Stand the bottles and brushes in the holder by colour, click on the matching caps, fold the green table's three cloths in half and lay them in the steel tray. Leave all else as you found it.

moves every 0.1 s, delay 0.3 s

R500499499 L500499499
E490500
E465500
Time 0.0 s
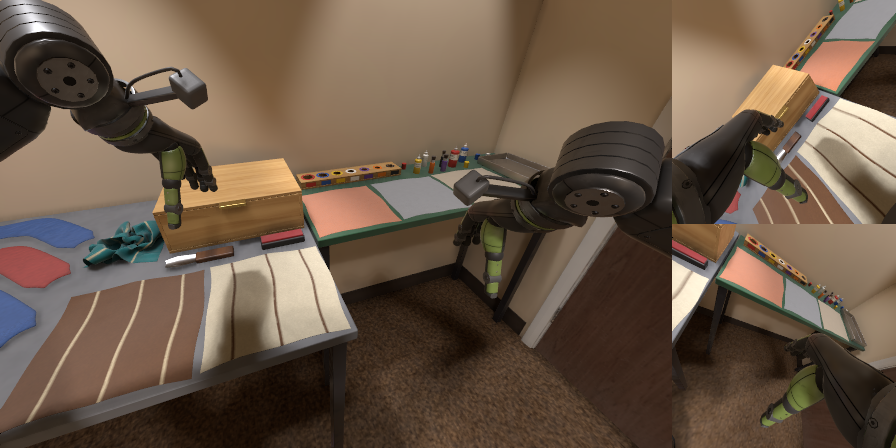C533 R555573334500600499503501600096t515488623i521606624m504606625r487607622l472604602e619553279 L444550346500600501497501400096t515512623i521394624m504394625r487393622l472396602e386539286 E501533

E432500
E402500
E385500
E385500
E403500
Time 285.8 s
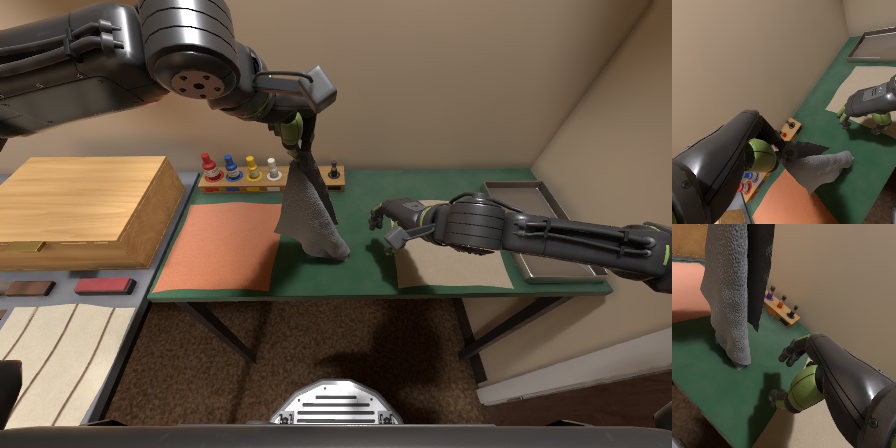C552 R523618332477597505470488595043t515519624i523577625m506578625r490540566l478539559e616570284 L487568337503600505458506409000t506452622i519456623m506455562r490457556l478458551e400536300 E500552

R495497502498505510500t500504500i500495500m500495500r500500499l501500499
R495496503499506510500t500501501i500497501r500500501l501500501
R495497502499506510500t500503500i500499500m500499500
R494497501499505510500t500508498i500497499m500497499r500500498l500500499
R494497502499505510500t500499500i500500499m500500501r500500501l500500501
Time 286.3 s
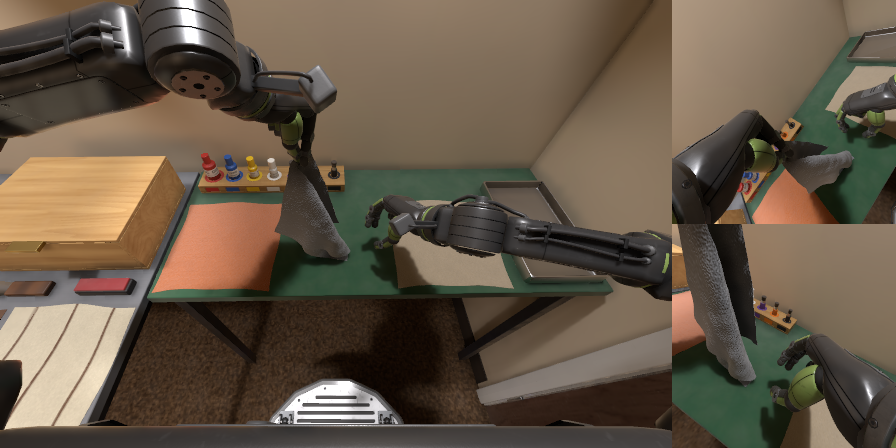C552 R520616334460591505482487598033t515523624i523571625m506572625r490541565l478539559e617572282 L487568337503600505458506409000t506452622i519456623m506455562r490457556l478458551e400536300 E500552

R494496502499506510500i500501500r500500501
R494496502498506510500i500501501l500500501
R494497502498505510500
R495497502499505510500
R495497502499506510500
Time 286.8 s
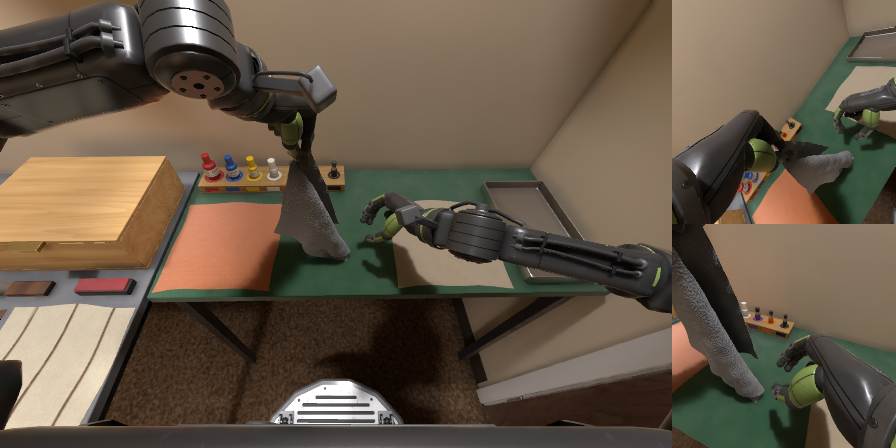C552 R516614336444582508496487599028t515526624i523569625m506570626r490540566l479539560e617577280 L487568337503600505458506409000t506452622i519456623m506455562r490457556l478458551e400536300 E500552

R494497502499506510500
R494497502499505510500
R494497501498505510500
R494497501498506510500
R494497502499506510500
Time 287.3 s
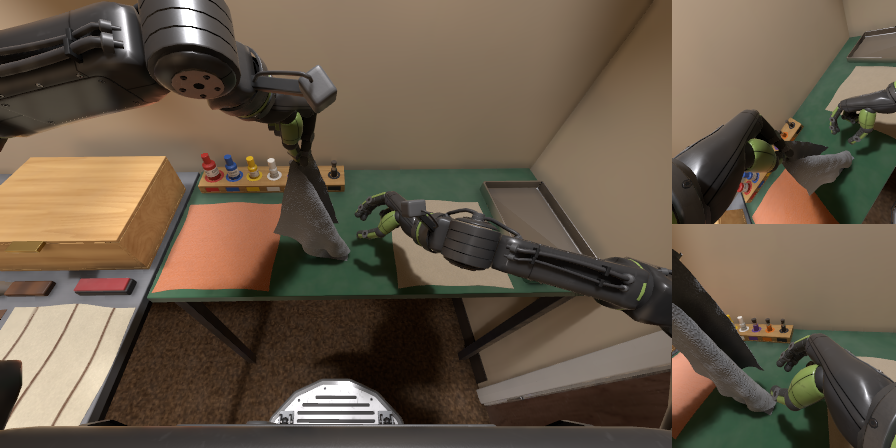C552 R513613337430570513509491599030t515524624i523569626m506570626r490541566l479539560e615583278 L487568337503600505458506409000t506452622i519456623m506455562r490457556l478458551e400536300 E500552

R494498502499505509500
R495498501499504508500e496509498
R496497501499504507500e497506499
R497498500499503505500
R498498500
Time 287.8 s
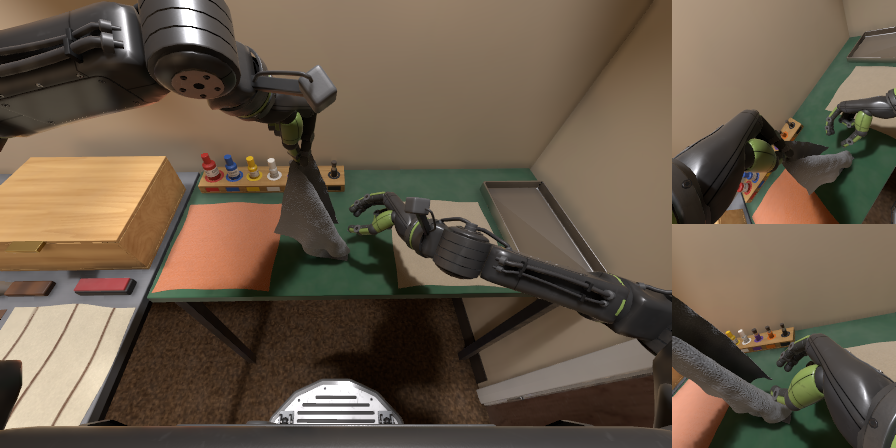C552 R509611339420556518520497598030t515524624i523569626m506570626r490541566l479539560e613590276 L487568337503600505458506409000t506452622i519456623m506455562r490457556l478458551e400536300 E500552

hold
hold
R499500499
R497500500
R495501500
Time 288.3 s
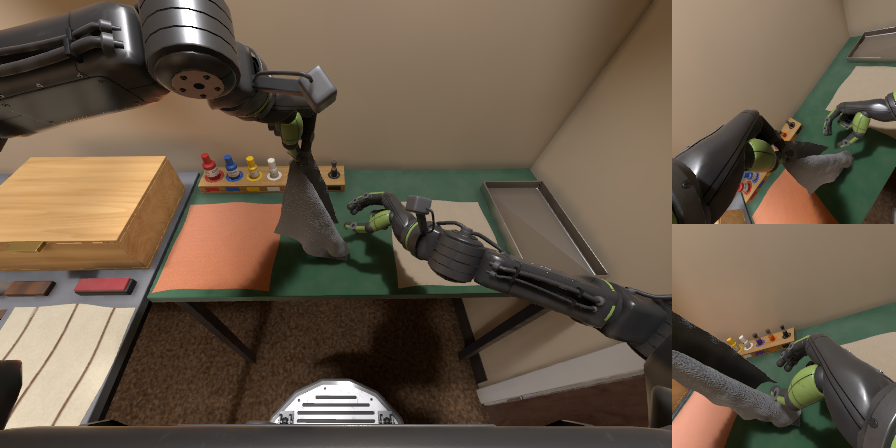C552 R508610340416550521525500597030t515524624i523569626m506570626r490541566l479539560e612592275 L487568337503600505458506409000t506452622i519456623m506455562r490457556l478458551e400536300 E500552

R493503501
R491504502
R490504503
R490504503501500501500
R491504503
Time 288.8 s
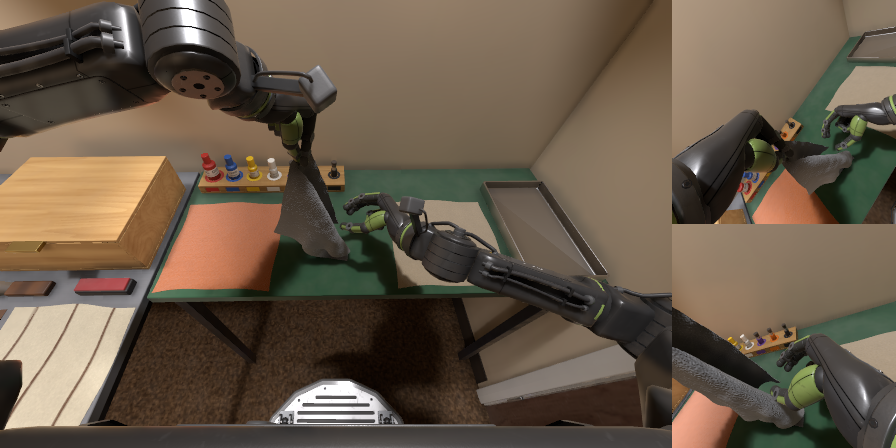C552 R505612341416550521525500597030t515524624i523569626m506570626r490541566l479539560e610594276 L487568337503600505458506409000t506452622i519456623m506455562r490457556l478458551e400536300 E500552

R491504503 L500499499
R492504502
R493503502
R495501501
R496500500
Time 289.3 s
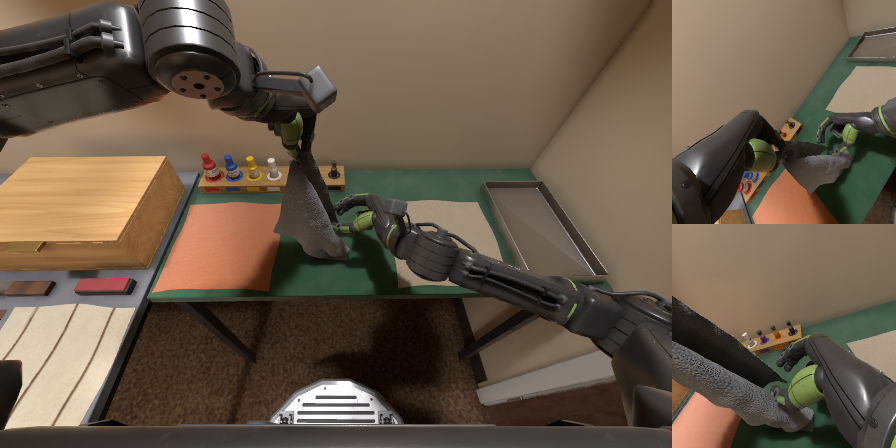C552 R500614343416550522525500597030t515524624i523569626m506570626r490541566l479539560e605598279 L487568337503600505458506409000t506452622i519456623m506455562r490457556l478458551e400536300 E500552

R498500500
hold
hold
hold
hold
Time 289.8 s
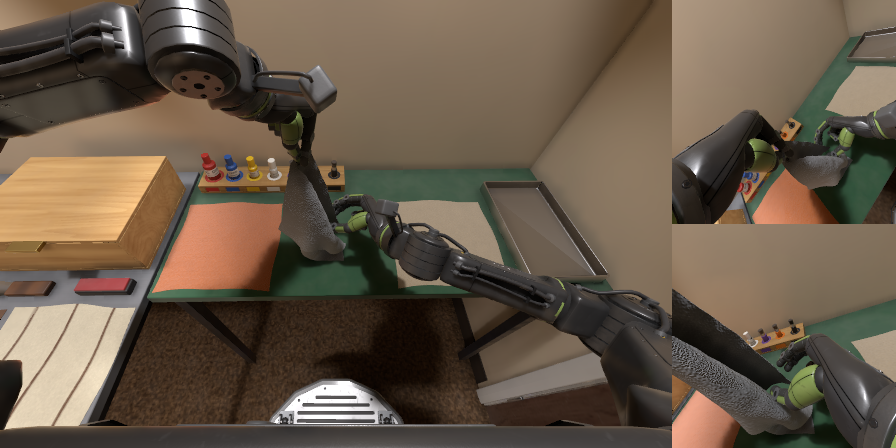C552 R498615343416550522525500597030t515524624i523569626m506570626r490541566l479539560e602600280 L487568337503600505458506409000t506452622i519456623m506455562r490457556l478458551e400536300 E500552

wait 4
Rt500502500i500498500m500498500
Rt500506500i500494500m500494500
hold
Rt500505500i500494500m500494500
Rt500504500i500494500m500494500
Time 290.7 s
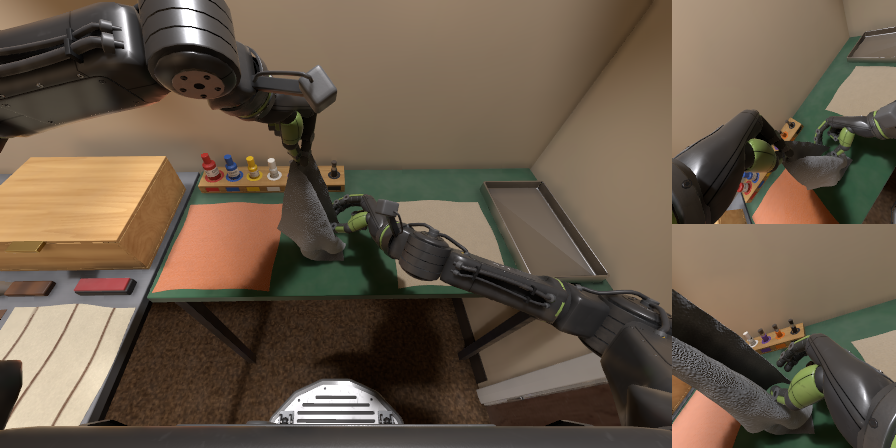C552 R498615343416550522525500597030t515524624i523569626m506570626r490541566l479539560e602600280 L487568337503600505458506409000t506452622i519456623m506455562r490457556l478458551e400536300 E500552

Rt500504500i500494500m500494500
Rt499504500i500494500m500494500
Rt499505500i500493499m500494499
Rt500505500i500493499m500494499
Rt500505500i500494500m500494500
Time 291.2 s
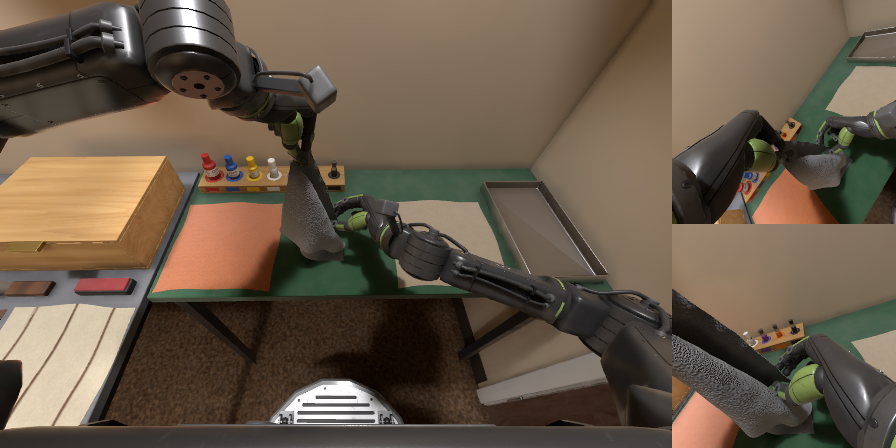C552 R498615343416550522525500597012t516532625i524559626m506560626r490541566l479539560e602600280 L487568337503600505458506409000t506452622i519456623m506455562r490457556l478458551e400536300 E500552

Rt500505500i500496500m500495500
Rt500506500i500495499m500495500
Rt500508499m500495499
Rt500508499i499497499m500497499
Rt501510497i498496499m500496498r500500499
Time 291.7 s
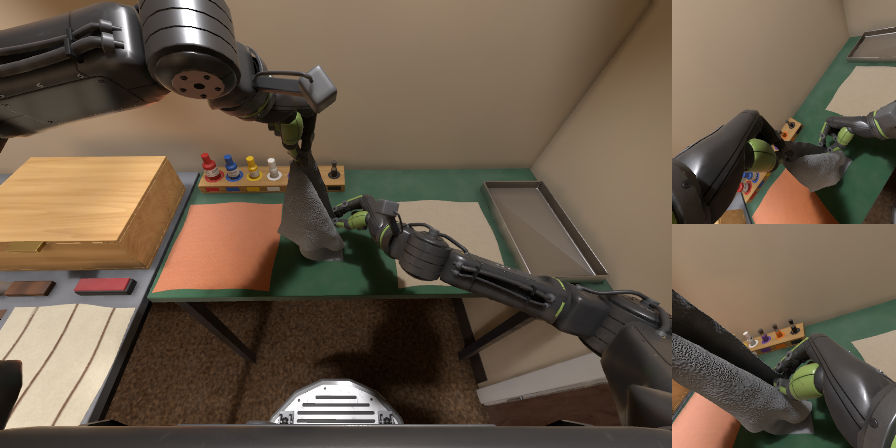C552 R498615343416550522525500597000t515537625i524551626m506552626r490541566l479539560e602600280 L487568337503600505458506409000t506452622i519456623m506455562r490457556l478458551e400536300 E500552

Rt501514495i497493497m500493496r500500497l501500497
Rt501517494i497491497m499492496
Rm499492496r500500497
Rr500500497l501500497
hold
